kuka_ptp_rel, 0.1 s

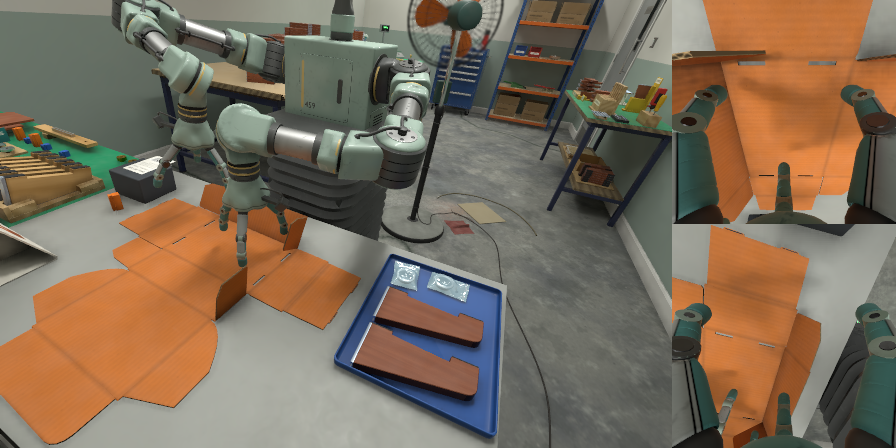R joints 111 32 -116 118 -111 92 68, 433 -169 114, 2 -15 -99, -97 24 -6, 142, tips 0 -90 142, 77 45 142, -78 45 142. L joints 79 21 -82 95 -139 117 64, 498 64 58, -1 0 -100, 87 50 -1, 139, tips 0 76 147, 66 -38 147, -70 -40 147. Torso joints 258. Base. Camera 917 475 476, -75 -37 -55, -49 87 8

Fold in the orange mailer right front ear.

R: PTP_REL {A1 1.42, A2 2.23, A3 -1.02, A4 3.32, A5 -0.97, A6 1.99, A7 3.38}
R: SET_thumb({thumb_x 0.0, thumb_y -8.5, thumb_z -6.1})
R: SET_index({index_x 6.9, index_y 3.4, index_z -6.0})
R: SET_middle({middle_x -7.2, middle_y 3.9, middle_z -6.0})
L: PTP_REL {A1 -0.12, A2 0.03, A3 -0.06, A4 -0.12, A5 -0.03, A6 -0.19, A7 -0.05}
L: GRIP(133.9)
